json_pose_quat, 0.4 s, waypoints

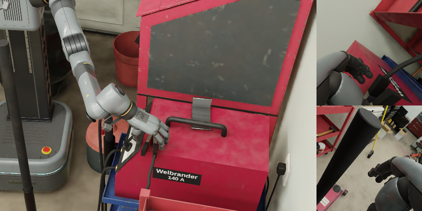R 585 60 1146, 0 0 -100, 100 0 0, 96, tips 17 -13 122, 29 106 124, 6 107 125, -18 107 121. L 681 594 919, -14 17 -98, -28 -95 -13, 66, tips 17 -6 124, 27 -87 125, 6 -88 124, -16 -88 121. Camera 1878 532 2215, -73 5 -68, 1 100 6
{"right": {"position": [0.585, 0.060, 1.146], "rotation": [0.000, -0.707, -0.707, 0.000], "gripper": 0.096, "thumb": [0.017, -0.013, 0.122], "index": [0.029, 0.106, 0.124], "middle": [0.006, 0.107, 0.125], "ring": [-0.018, 0.107, 0.121]}, "left": {"position": [0.681, 0.594, 0.919], "rotation": [0.076, -0.984, 0.137, 0.079], "gripper": 0.066, "thumb": [0.017, -0.006, 0.124], "index": [0.027, -0.087, 0.125], "middle": [0.006, -0.088, 0.124], "ring": [-0.016, -0.088, 0.121]}}

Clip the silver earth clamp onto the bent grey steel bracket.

{"left": {"position": [0.685, 0.596, 0.901], "rotation": [0.078, -0.985, 0.138, 0.076], "gripper": 0.067, "thumb": [0.017, -0.005, 0.124], "index": [0.028, -0.088, 0.125], "middle": [0.006, -0.088, 0.125], "ring": [-0.017, -0.088, 0.121]}}
